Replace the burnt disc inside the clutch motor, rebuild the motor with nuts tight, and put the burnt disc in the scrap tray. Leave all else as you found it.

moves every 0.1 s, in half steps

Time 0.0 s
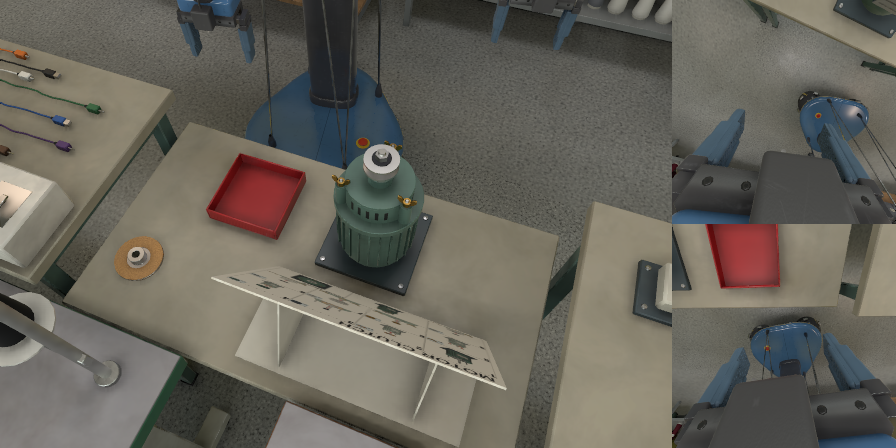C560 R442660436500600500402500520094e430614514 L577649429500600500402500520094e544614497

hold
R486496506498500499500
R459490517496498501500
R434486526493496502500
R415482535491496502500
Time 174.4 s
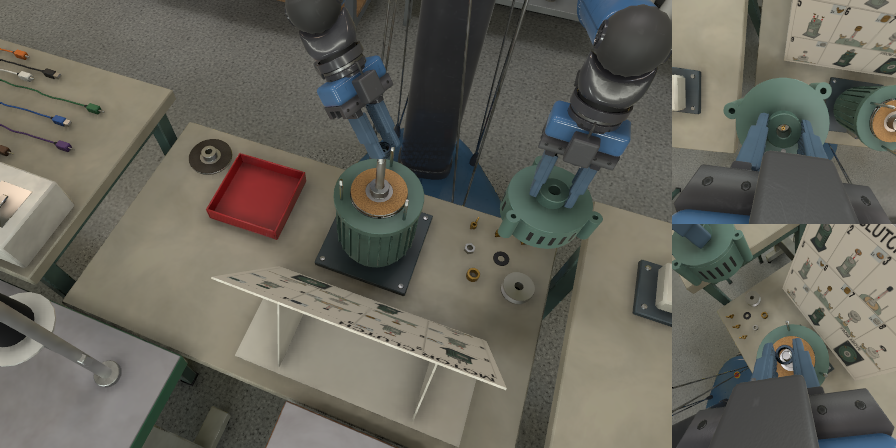C560 R514651370544577453427500432023e502620475 L573651349489597477409500541039e603620435

R500510500
R500508500
R499510502
R499510502
R499510502
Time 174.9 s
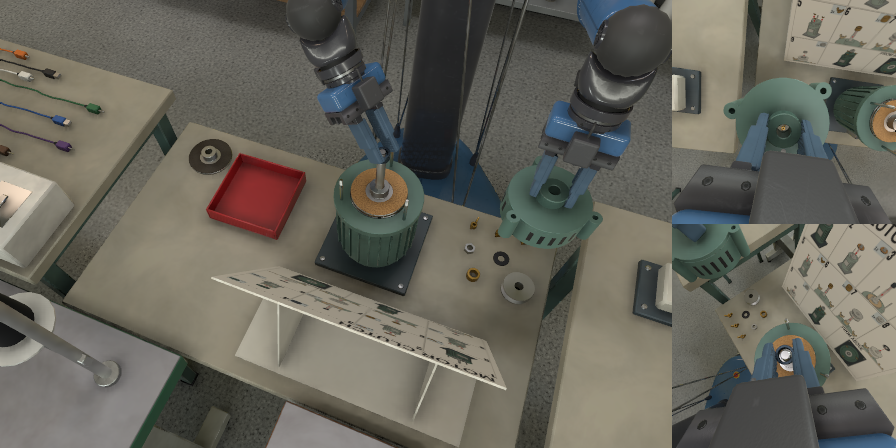C560 R514654370544577453427500432023e502620476 L573651349489597477409500541039e603620435

R500508500
R500508500
R500508500
R501508502
R501506502
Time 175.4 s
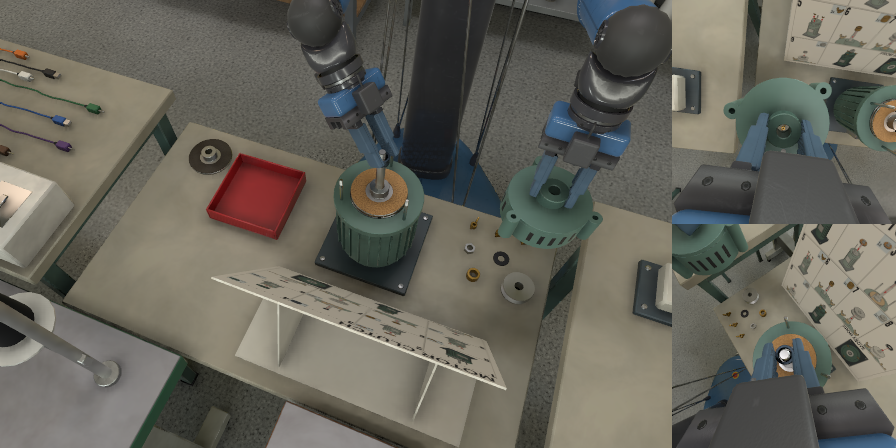C560 R514657370544577453427500432023e502620476 L573651349489597477409500541039e603620435

hold
hold
R500498500
R500502500
R500518500
R500536500
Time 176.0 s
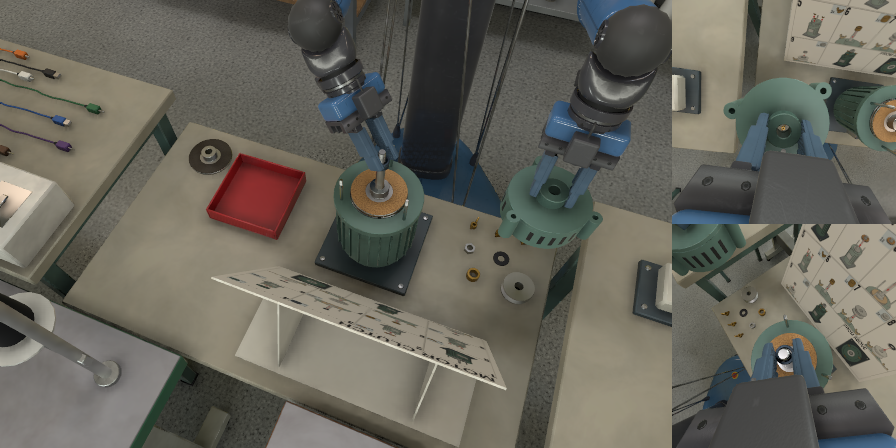C560 R514659370544577453427500432023e502620476 L573651349489597477409500541039e603620435

R499548502
R499550502
R500544500
R500536500
R499524502
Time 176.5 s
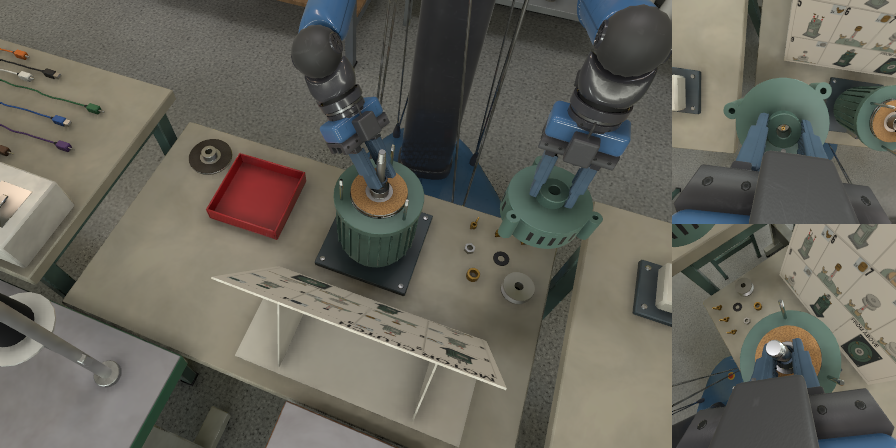C560 R514672370544577453427500432023e502620476 L573651349489597477409500541039e603620435

R501516502
R500508500
R500502500
hold
hold
R499500502500500500520
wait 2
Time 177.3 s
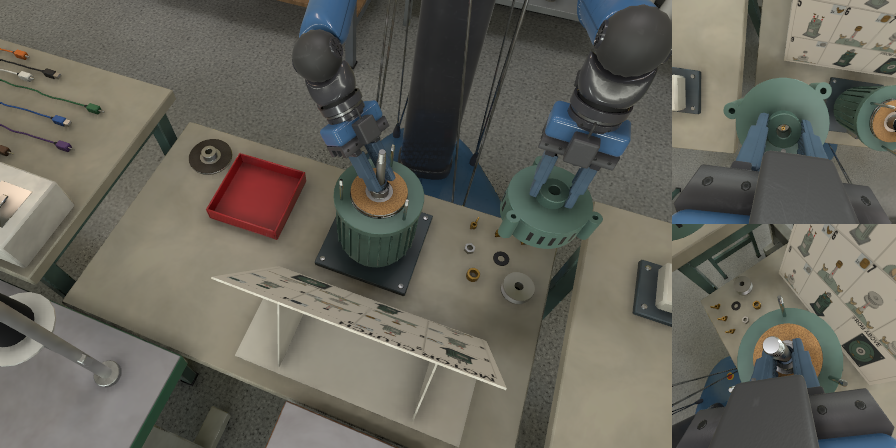C560 R514673370544577453427500432023e502620476 L573651349489597477409500541039e603620435

hold
hold
hold
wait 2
R502480501 L493474504500504500500
R502460501 L481452509500508500500
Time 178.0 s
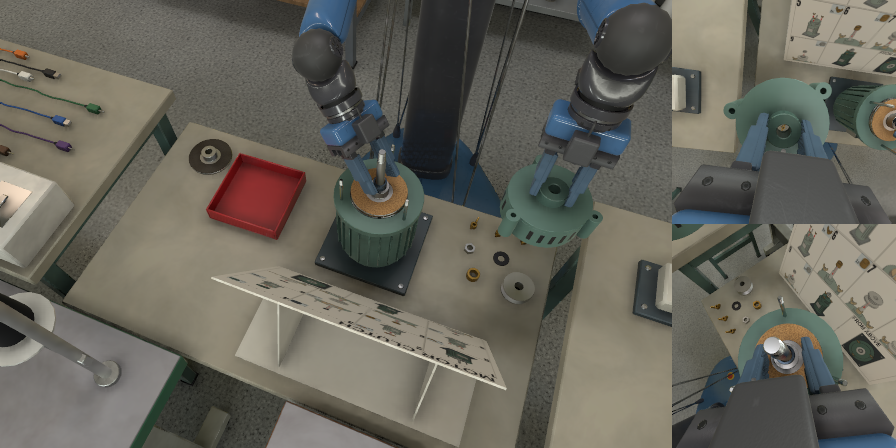C560 R514672370544577453427500432043e502620476 L572649349489597477409500542039e603620434

R500452500 L455446520500512500500
R496454505 L429450529500514500500
R481468522 L413462535500516500500
R461486541500500500538 L406476537500518500500
R438490555 L403486538500518500500
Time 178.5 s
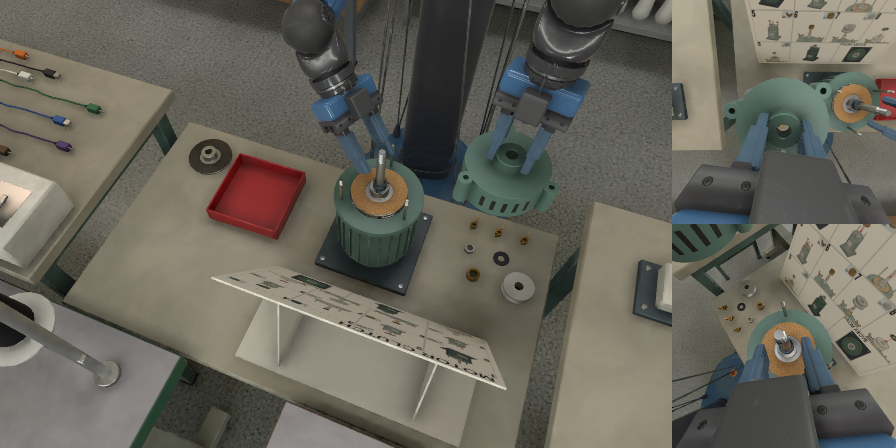C560 R511662373544577453427500432043e504619480 L555639355487597478415500553039e597618430

R418488557501502502500 L405492539499516502500
R406486551505504506500 L405496539499514502500
R398486541508506507500 L405498539500514500500
R394484533508506507500 L404498536500514500500
R393484531508506507500 L406500535501512502500
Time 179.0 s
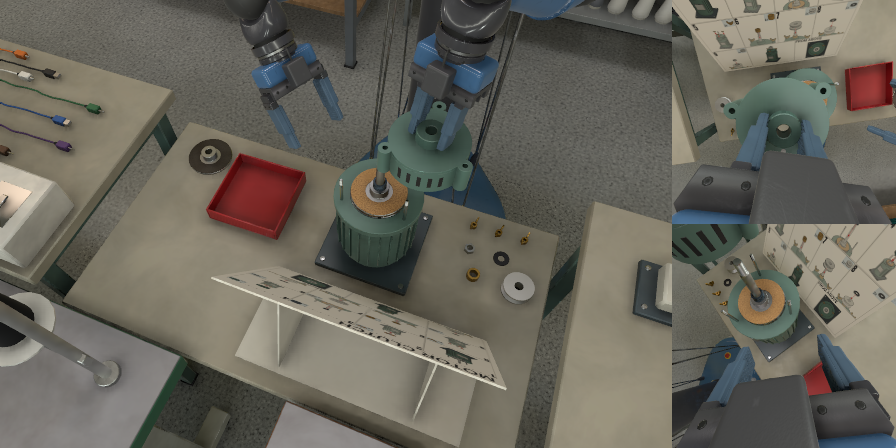C560 R487659387539580454424500435081e508619478 L529638366484597480423501564039e587616428

R393486531508506507500 L423498529501510502500
R395486532508506507500 L441500522500508500500
R397484532508504507500 L469520514
R401484531508504507500 L492540506499502502500
R422488525507504506500 L504546501
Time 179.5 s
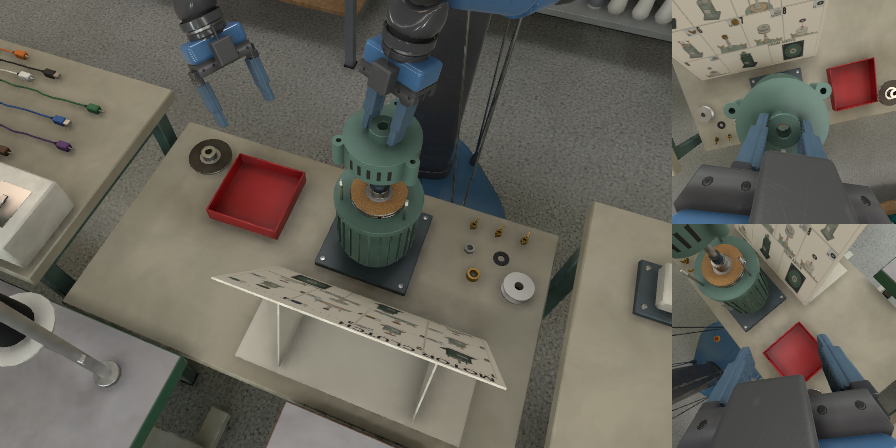C560 R455654396532585458421500439081e499620466 L512643371482597482428500570039e582615427

R447490518505504504500 L504538499
R472494509 L502522501
hold
hold
R500500500
hold
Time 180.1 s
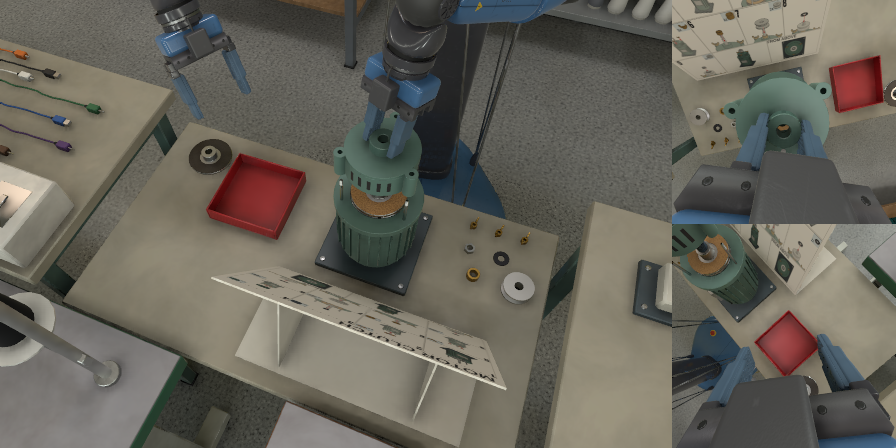C560 R448653398530587460420500440081e495620464 L513648371482597481428500570039e584616429

hold
hold
R501500498
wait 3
L502500501
L500504500
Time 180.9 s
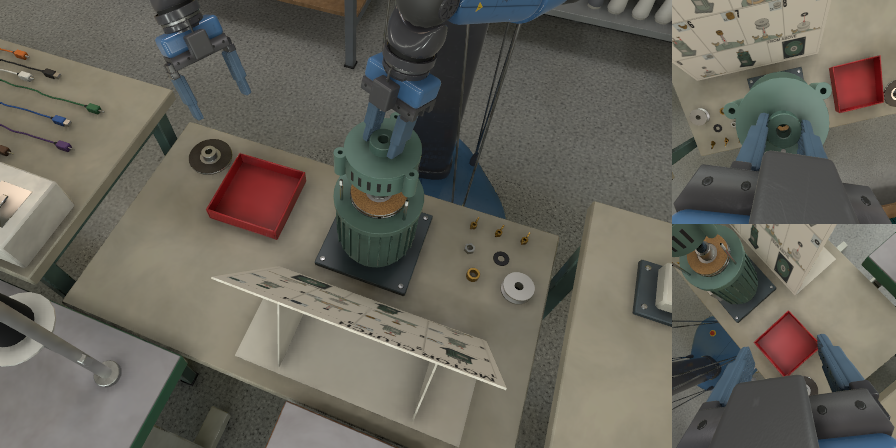C560 R448653397530587460420500440081e495620464 L513649371482597481428500570039e584616429

L500506500
L500506500
L502508501
L502508501
L500508500
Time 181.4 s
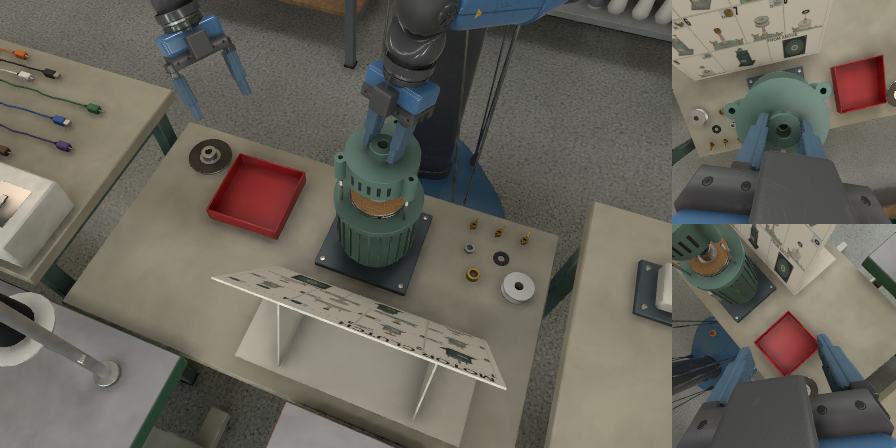C560 R448653397530587460420500440081e495620464 L513652371482597481428500570039e585616429

L500508500
L499506502
L499506502
L502508501
L502508501
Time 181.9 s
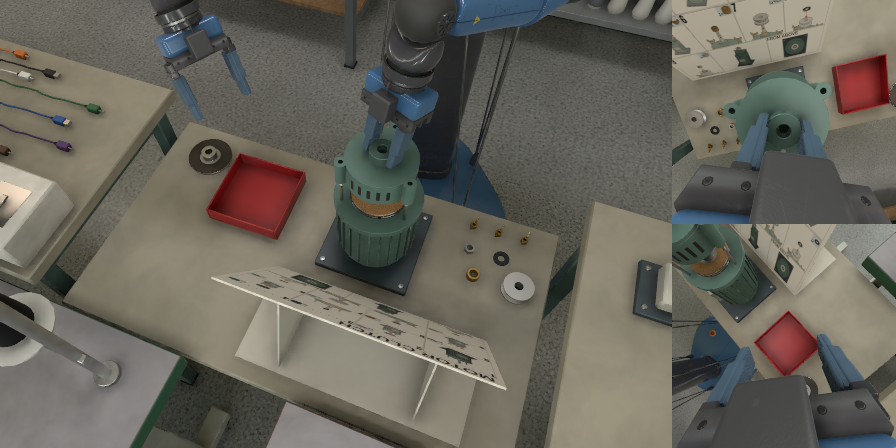C560 R448653397530587460420500440081e495620464 L513655371482597481428500570039e585616430

L500508500
L499508502
L499506502
L502506501
L502506501
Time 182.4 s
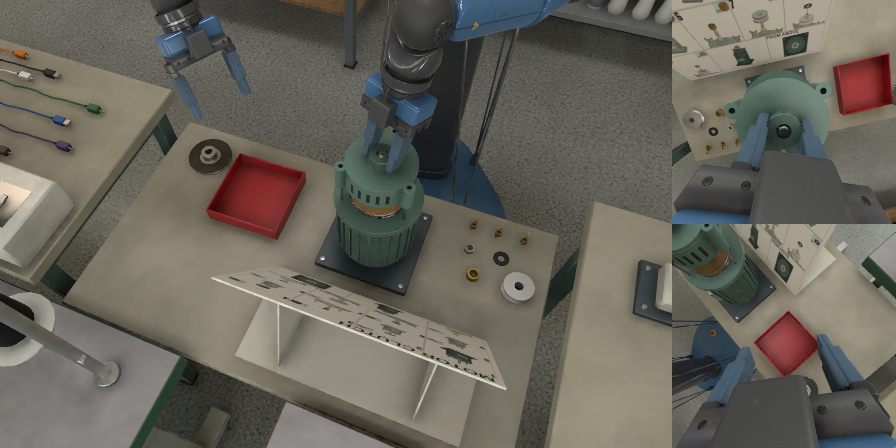C560 R448653397530587460420500440081e495620464 L513657371482597481428500570039e585616430

hold
hold
hold
L500518500
L500540500
L502550501
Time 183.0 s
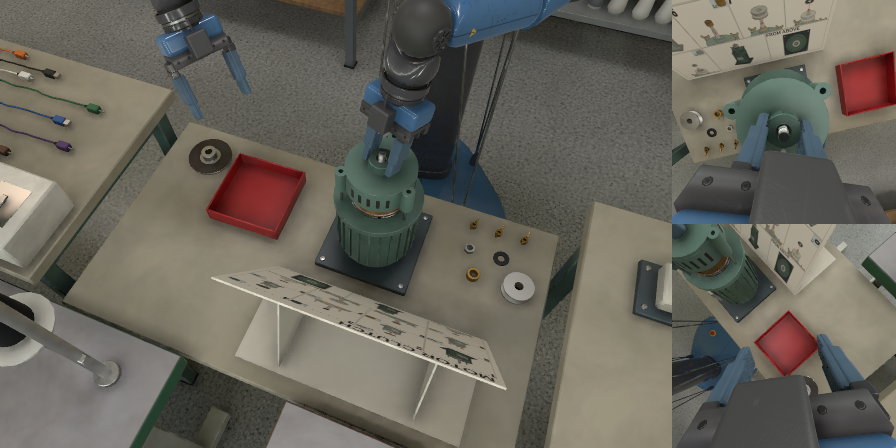C560 R448653398530586460420500440081e495620464 L513662371482597481428500570039e586617430

L500540500
L500528500
L500516500
L501506502
hold
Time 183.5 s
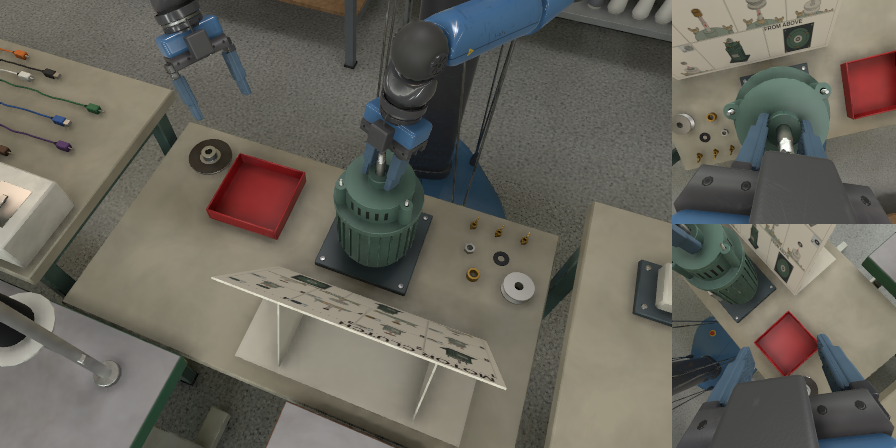C560 R448653397530587460420500440081e495620464 L513670371482597482428500570039e587617431

hold
hold
L500500500500500500521
hold
hold
hold
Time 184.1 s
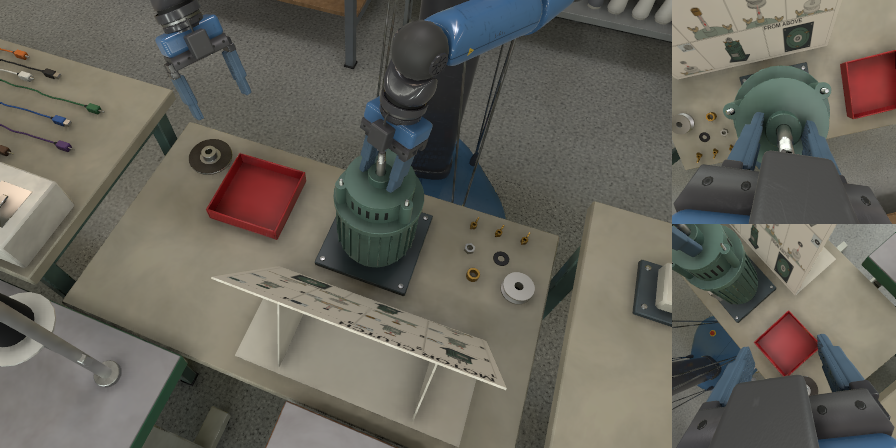C560 R448653397530587460420500440081e495620464 L513670371482597482428500570057e587617431

hold
hold
L500500500
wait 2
L500476500
L500452500
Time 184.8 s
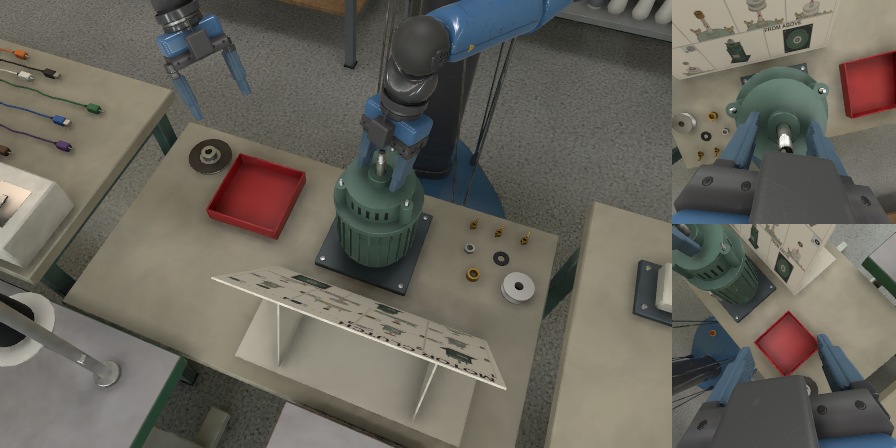C560 R448653397530587460420500440081e495620464 L513666371482597482428500570060e587617431

L500438500
L500436500
L500438500
L506448502501500498470
L527472502501500496500
